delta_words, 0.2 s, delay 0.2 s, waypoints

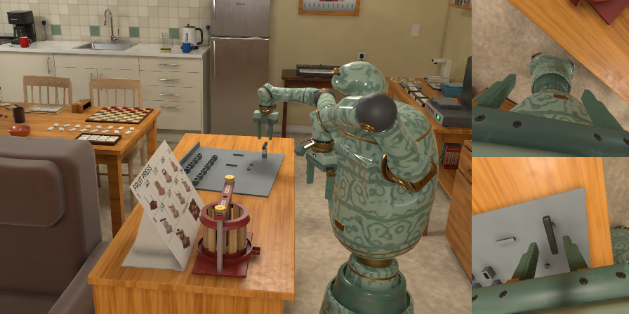R 150 721 2222, -1 100 0, 97 1 -23, 41. L 263 605 1382, 0 100 0, -32 0 95, 110. Base. Camera 832, 1 35 94, 100 -2 0

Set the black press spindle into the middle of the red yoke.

R down 6 away 4 tipaway 0 L down 1 tipaway 0
